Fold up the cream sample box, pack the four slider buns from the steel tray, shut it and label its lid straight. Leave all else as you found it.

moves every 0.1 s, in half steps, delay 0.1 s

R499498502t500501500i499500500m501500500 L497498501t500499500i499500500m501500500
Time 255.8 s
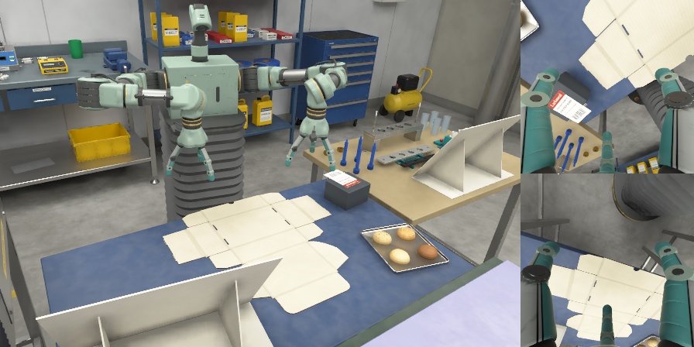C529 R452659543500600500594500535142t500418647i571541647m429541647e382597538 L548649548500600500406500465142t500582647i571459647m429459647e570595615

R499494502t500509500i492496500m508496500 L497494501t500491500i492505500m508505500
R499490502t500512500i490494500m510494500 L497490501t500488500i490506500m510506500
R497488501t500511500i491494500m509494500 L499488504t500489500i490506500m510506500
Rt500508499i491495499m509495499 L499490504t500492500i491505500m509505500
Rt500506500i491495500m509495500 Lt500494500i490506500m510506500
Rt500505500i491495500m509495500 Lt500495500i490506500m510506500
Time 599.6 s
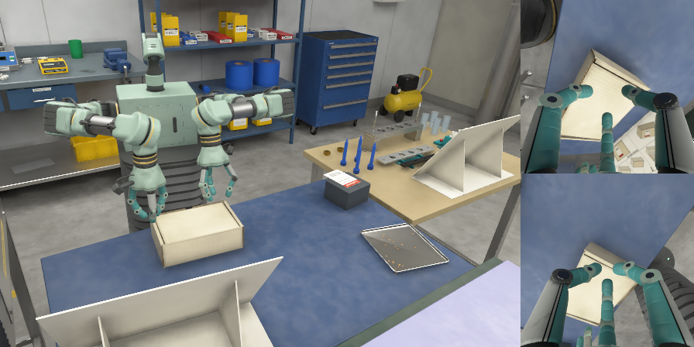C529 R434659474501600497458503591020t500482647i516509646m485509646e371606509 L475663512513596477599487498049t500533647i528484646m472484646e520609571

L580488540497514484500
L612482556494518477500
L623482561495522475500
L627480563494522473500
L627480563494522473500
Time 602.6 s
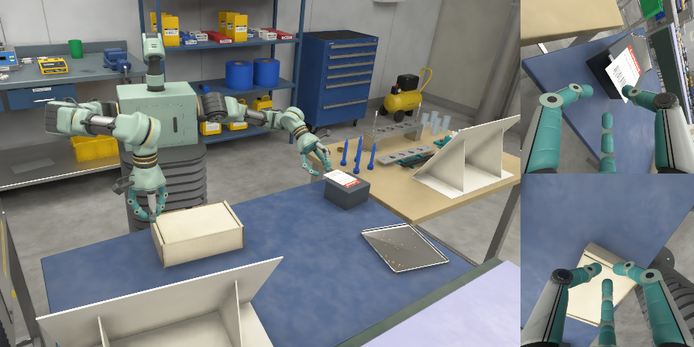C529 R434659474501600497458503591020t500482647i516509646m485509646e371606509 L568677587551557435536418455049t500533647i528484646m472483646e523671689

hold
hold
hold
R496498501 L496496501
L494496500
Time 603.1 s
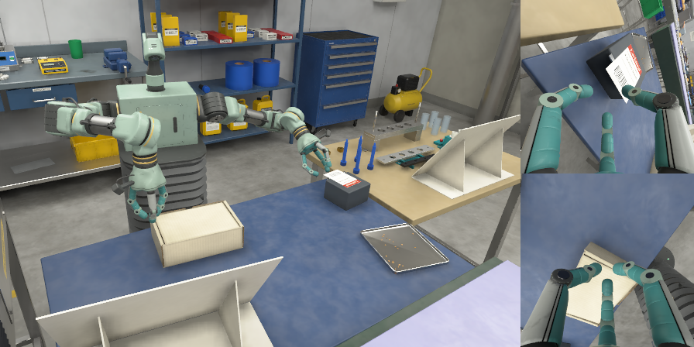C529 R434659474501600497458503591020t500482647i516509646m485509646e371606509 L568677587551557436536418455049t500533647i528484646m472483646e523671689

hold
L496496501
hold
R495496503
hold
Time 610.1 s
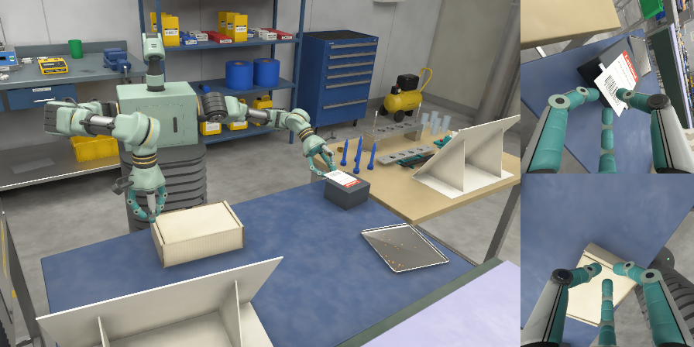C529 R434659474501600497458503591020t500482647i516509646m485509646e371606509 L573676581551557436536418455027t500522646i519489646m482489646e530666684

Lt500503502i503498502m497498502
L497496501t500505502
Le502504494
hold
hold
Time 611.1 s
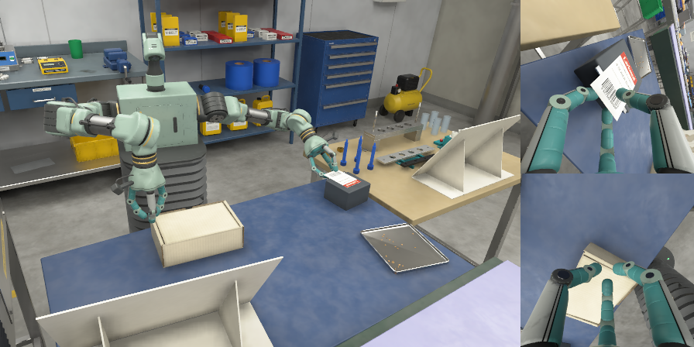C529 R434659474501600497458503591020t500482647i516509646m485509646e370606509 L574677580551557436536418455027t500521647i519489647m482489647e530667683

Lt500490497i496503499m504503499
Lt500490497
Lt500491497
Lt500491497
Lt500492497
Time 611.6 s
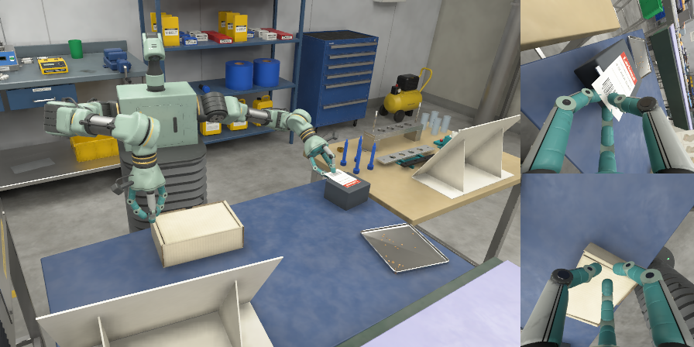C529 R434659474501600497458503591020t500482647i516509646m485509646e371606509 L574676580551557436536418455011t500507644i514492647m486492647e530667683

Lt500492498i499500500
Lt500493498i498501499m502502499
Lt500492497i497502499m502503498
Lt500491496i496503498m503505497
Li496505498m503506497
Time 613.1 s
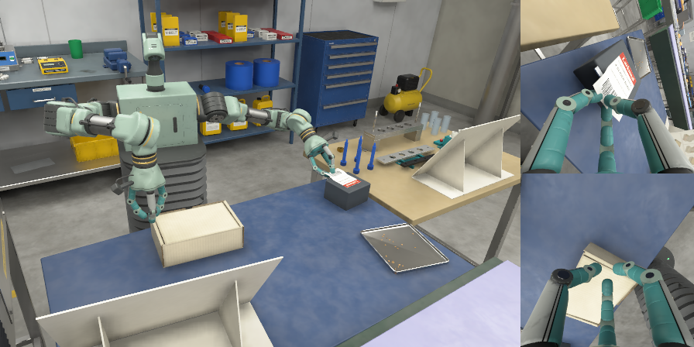C529 R434659474501600497458503591020t500482647i516509646m485509646e371606509 L574676580551557435535418455008t500503644i514491647m486491647e530667683

hold
hold
hold
hold
hold
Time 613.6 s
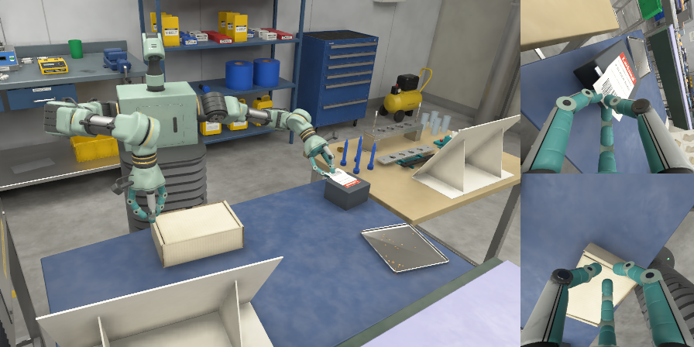C529 R434659474501600497458503591020t500482647i516509646m485509646e371606509 L574676580551557435535418455008t500503644i514491647m486491647e530667683

hold
hold
hold
hold
hold
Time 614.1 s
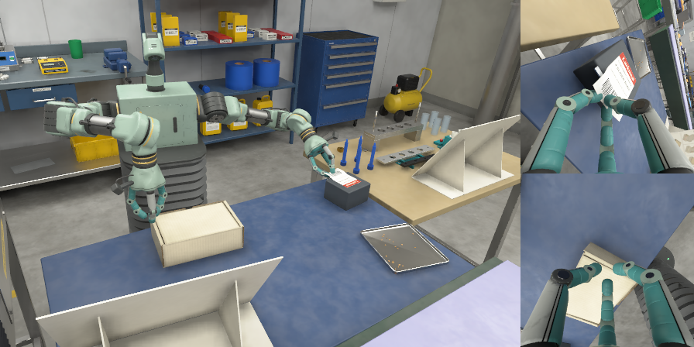C529 R434659474501600497458503591020t500482647i516509646m485509646e371606509 L574676580551557435535418455008t500503644i514491647m486491647e530667683

hold
hold
hold
hold
hold
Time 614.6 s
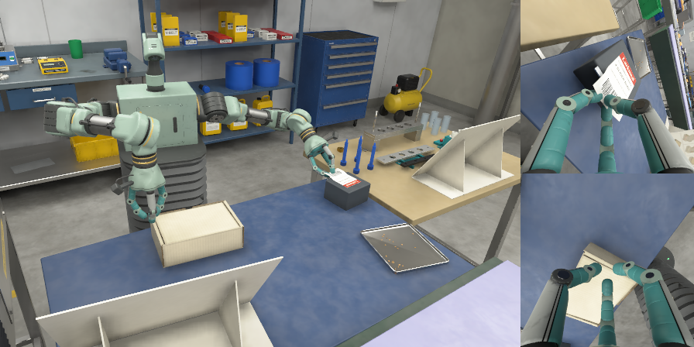C529 R434659474501600497458503591020t500482647i516509646m485509646e371606509 L574676580551557435535418455008t500503644i514491647m486491647e530667683

hold
hold
hold
hold
hold
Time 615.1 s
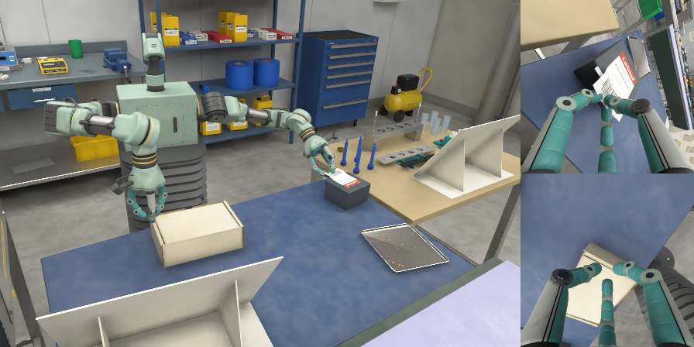C529 R434659474501600497458503591020t500482647i516509646m485509646e371606509 L574676580551557435535418455008t500503644i514491647m486491647e530667683

hold
hold
hold
hold
hold
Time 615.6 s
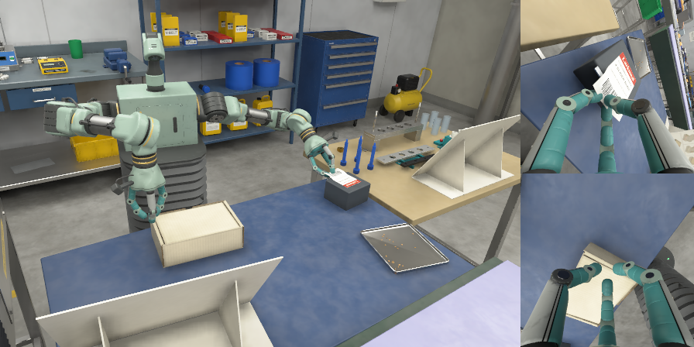C529 R434659474501600497458503591020t500482647i516509646m485509646e371606509 L574676580551557435535418455008t500503644i514491647m486491647e530667683

hold
hold
hold
hold
hold
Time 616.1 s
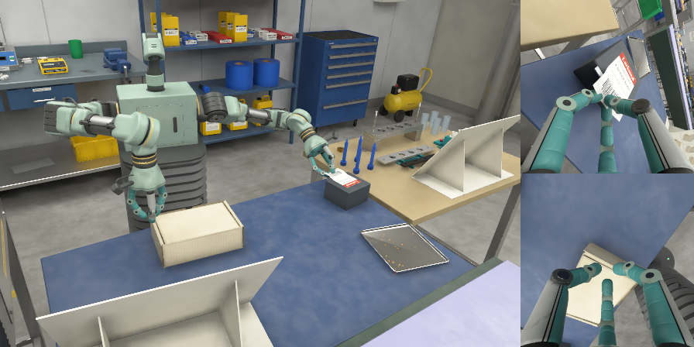C529 R434659474501600497458503591020t500482647i516509646m485509646e371606509 L574676580551557435535418455008t500503644i514491647m486491647e530667683

hold
hold
Lt500497498i500502499m501502499
Lt500497497m501503499
Lt500496497i499504499m502505499
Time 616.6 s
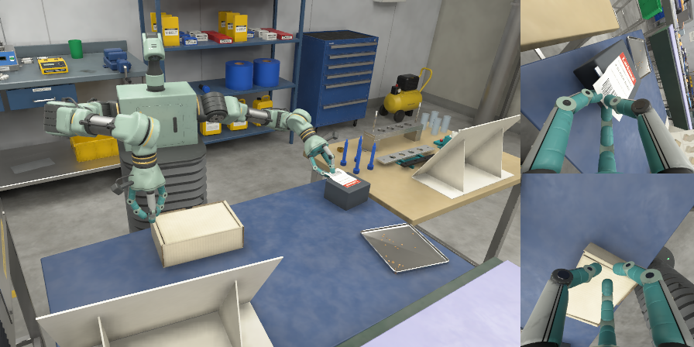C529 R434659474501600497458503591020t500482647i516509646m485509646e371606509 L574676580551557435535418455009t500503644i514491647m486491647e530667683

Lt500494496i498505498m502506498
Lt500492496i497506498m503507498
Lt500491496i496506497m503508497
hold
hold
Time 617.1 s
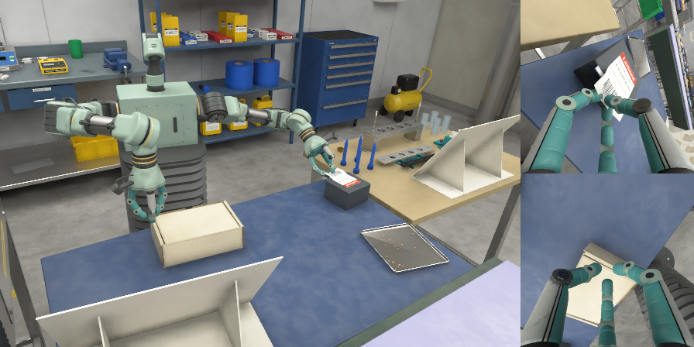C529 R434659474501600497458503591020t500482647i516509646m485509646e371606509 L574676580551557435536418455008t500504644i514492647m486492647e530667683

Li499500500m501501500
Li498501500m501501499
Li497502499m502502498
Lt500493496i496504498m501504498
Lt500494497i496505497m502505497
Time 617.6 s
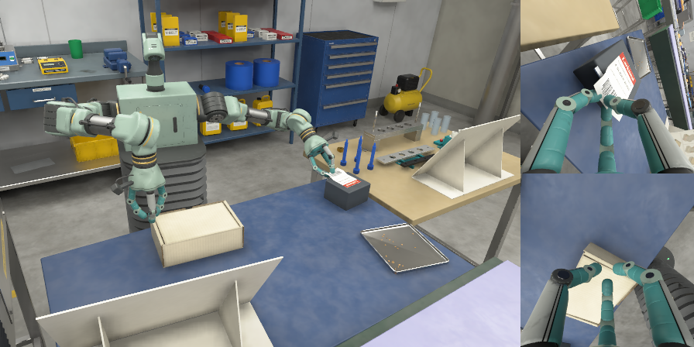C529 R434659474501600497458503591020t500482647i516509646m485509646e371606509 L574676580551557435535418455009t500503644i514491648m486490647e530667683

Lt500495497i497506497m502507497
hold
L497496501
L498484499
L501470496
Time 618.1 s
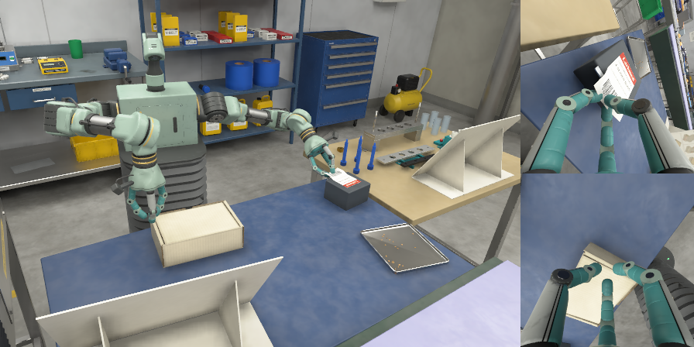C529 R434659474501600497458503591020t500482647i516509646m485509646e371606509 L574676580551557435536418455008t500503644i514492647m486491647e530666683

L502456494
L504448493
L505440491
L505432489e527466475
L505424489e529460473
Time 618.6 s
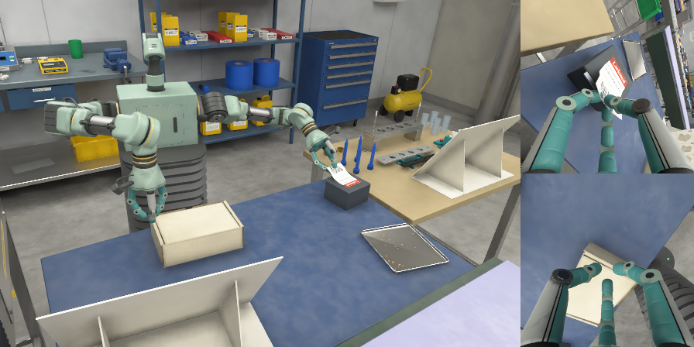C529 R434659474501600497458503591020t500482647i516509646m485509646e370606509 L575668579551557436536418455008t500503644i514492647m486492646e534660680

L501414490e530456472
L489414488500502500500e529452467
L471422478502502501500e530450463
L447444462502504501500
L425464445502504501500
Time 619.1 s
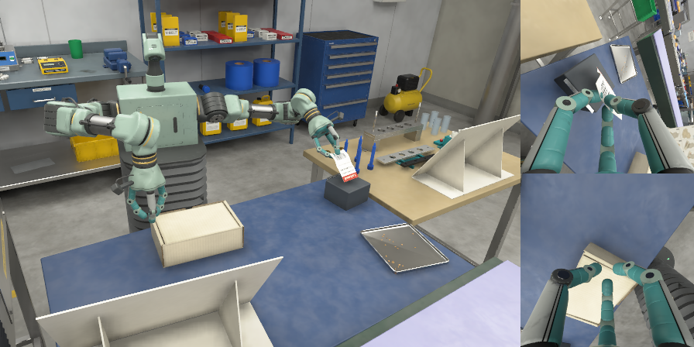C529 R434659474501600497458503591020t500482647i516509646m485509646e370606509 L574652576550558435536418455008t500503644i514492647m486492646e540652674

L410480434502506501500
L405486428502506501500
L406486425504506501500
L409484421504506501500
L412482420504506501500
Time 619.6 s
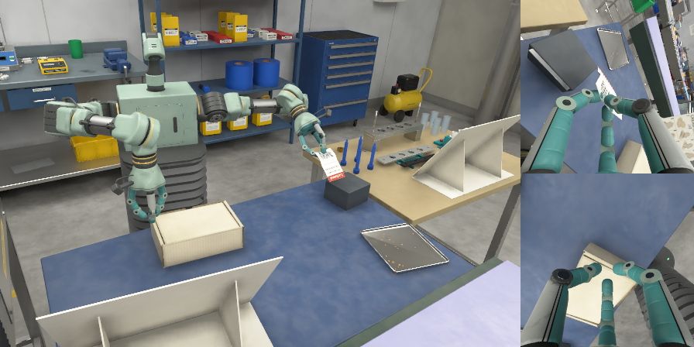C529 R434659474501600497458503591020t500482647i516509646m485509646e370606509 L557649562547559435534419452008t500503644i514492647m486492646e546636662

L410482418501506503500
L409482415501506503500e510398394
L405484414501506503500e502396387
L400486417502506501500
L393488419502506501500
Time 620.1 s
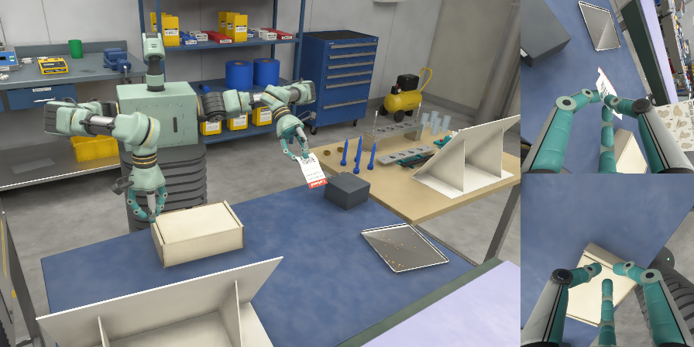C529 R434659474501600497458503591020t500482647i516509646m485509646e370606509 L541646546544561434534421449008t500503644i514492647m486492646e548620646

L388494423504506501500
L384498428503506503500
L380500433501506503500e459434368
L380504442501506503500e452442372
L380506448502508501500e444450376
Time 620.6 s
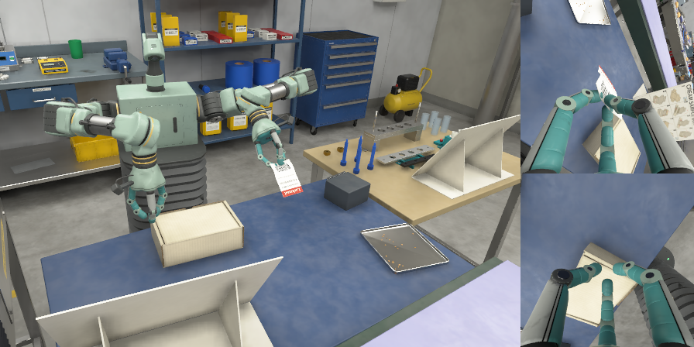C529 R434659474501600497458503591020t500482647i516509646m485509646e370606509 L517645529541563434533422447008t500503644i514492647m486492646e541601615

L383508453504508501500e441460381
L385510454e436468382
L385508452501506503500e431472386
L388506448501506503500
L389502445501506503500
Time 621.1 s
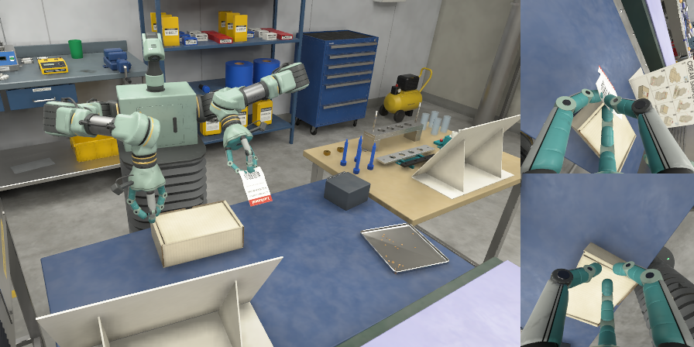C529 R434659474501600497458503591020t500482647i516509646m485509646e370606509 L494648519538564433531423444008t500503644i514492647m486492646e528593592

L392502443503506503500
L393500439503506503500
L396498438503506503500
L397498434502508501500
L397496434502508501500
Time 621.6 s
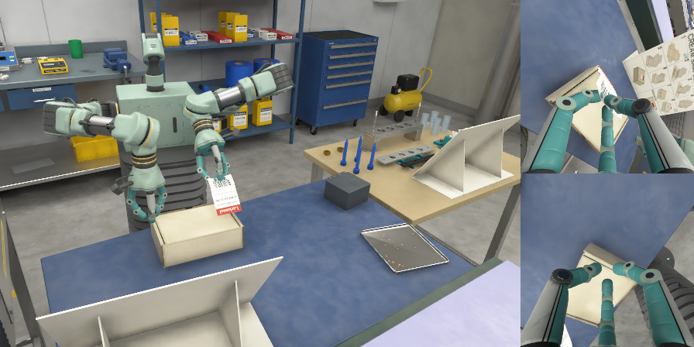C529 R434659474501600497458503591020t500482647i516509646m485509646e370606509 L473648507534566433530425441008t500503644i514492647m486492646e512591574

L407496442
L437496461
L468496482499502502500
hold
hold
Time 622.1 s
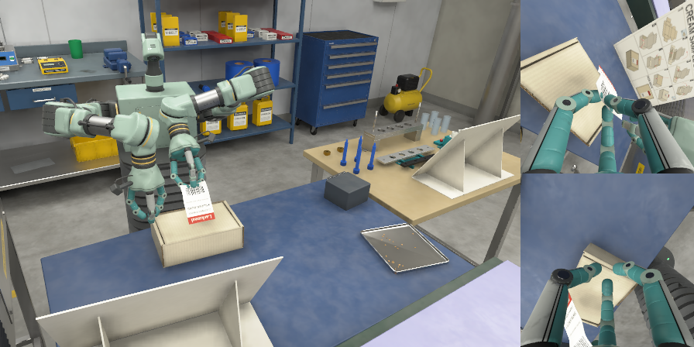C529 R433659474501600497458503591020t500482647i516509646m485509646e370606509 L458648497532567433528426439008t500503644i514492647m486492646e502592566

hold
L499498502
hold
hold
hold
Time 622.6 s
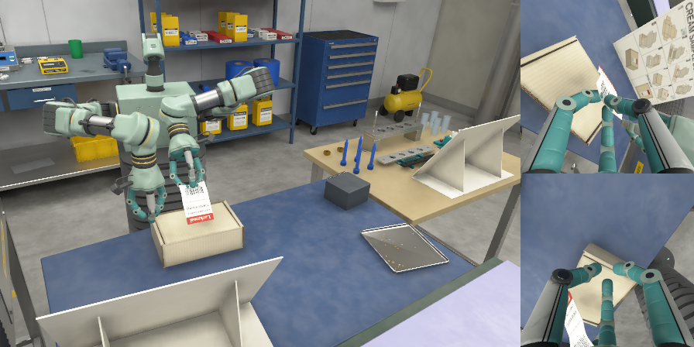C529 R433659474501600497458503591020t500482647i516509646m485509646e370606509 L458648497531567433529426439008t500503644i514492647m486492646e502592566

hold
hold
hold
L501498504
hold
